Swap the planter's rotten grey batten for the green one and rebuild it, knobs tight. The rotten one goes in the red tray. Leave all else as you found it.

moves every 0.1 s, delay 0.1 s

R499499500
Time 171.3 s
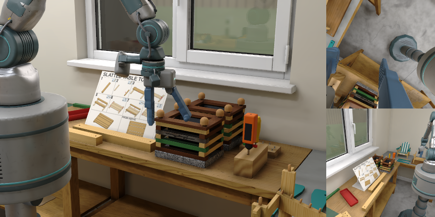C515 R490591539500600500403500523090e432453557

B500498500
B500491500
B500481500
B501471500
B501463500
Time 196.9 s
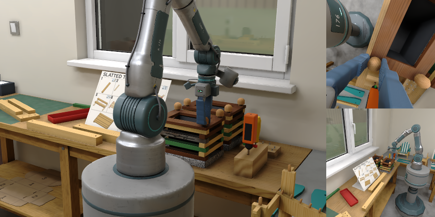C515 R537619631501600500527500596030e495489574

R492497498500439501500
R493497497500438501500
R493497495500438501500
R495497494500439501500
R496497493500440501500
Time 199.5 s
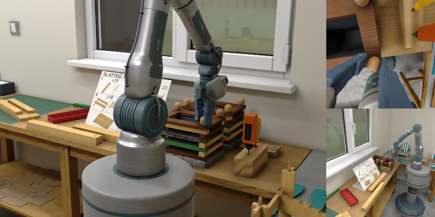C515 R538618624500600499552499415044e494489571

hold
R497499499500514500500
R494500495500538500500
R491501494500557500500
R489500496500563500500
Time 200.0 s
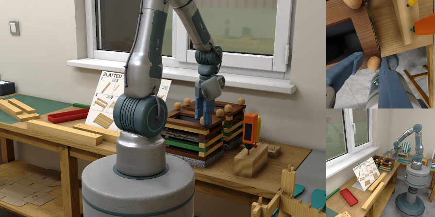C515 R537618623500600500522500402044e493488570

R489499500500563500500
R489499503500563500500
R490499505500564500500
R492499507500564500500
R494499509500563500500
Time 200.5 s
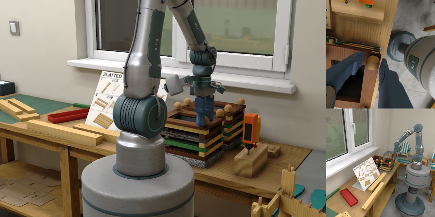C515 R532618624500600500422500438044e492488570

R496499510500563500500
R499499510501563500500
R501499509501564500500
R503499508501564500500
R505499508500563500500
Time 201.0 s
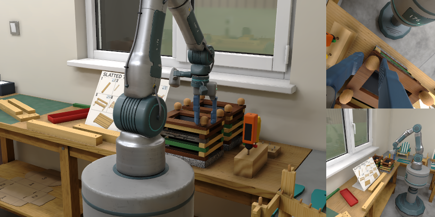C515 R531619629499600500410499544044e493489573

R507499507500563499500
R509499505500563499500
R509499502500563499500
R510498500500563499500
R510498497500563499500
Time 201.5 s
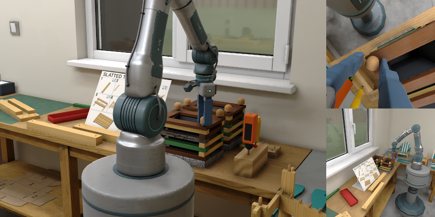C515 R536619632499600500500500600044e496490575

R509499495500563499500
R508499493500563499500
R506499492499563499500
R504499490499563499500
R501499489500563499500
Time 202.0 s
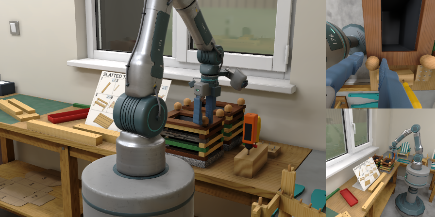C515 R540619629500600500590500544044e497490574

R498499490500555500500
R496498493500541500500
R496499497499524500475
hold
hold
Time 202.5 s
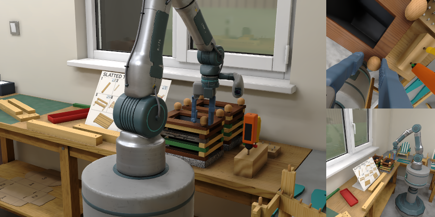C515 R540618626500600500596500472044e496489573

R498499499500500500500
hold
hold
hold
hold
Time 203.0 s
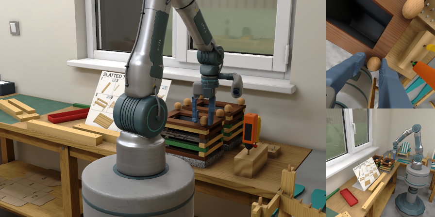C515 R540619626500600500596500471030e496489572

hold
hold
R498499501500487500500
R499498504500464500500
R498498506500446501500
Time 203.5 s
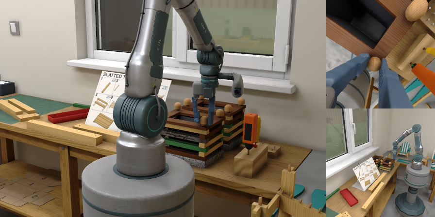C515 R540619627501600500600499492030e496489573

R497498506500440501500
R495498506501439501500
R494497505501439501500
R493497504501440501500
R492497502501440501500
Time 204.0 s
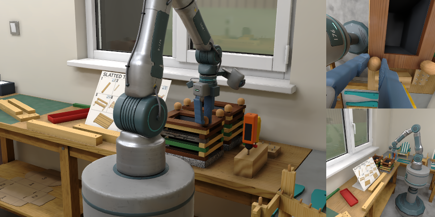C515 R538618630500600500555500584030e496490574

R492497501501440501500
R492497500500440500500
R492497498500440500500
R492497497500439501500
R493497495500439501500
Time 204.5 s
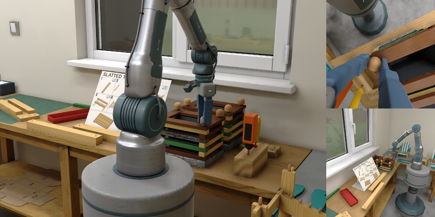C515 R534618630500600500444500583030e494489573

R494497494500440501500
R496497493500440501500
R497497493500440501500
R499497492500440501500
R500496492500440501500
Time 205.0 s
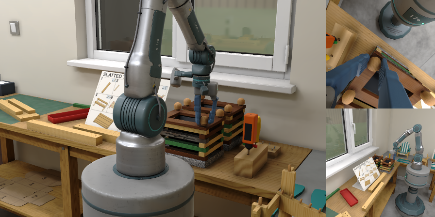C515 R532618627500600500400500503030e492488571

R502496493500439501500
R503496493500439500500
R504496494500440500500
R505496496500440500500
R506496497500440500500
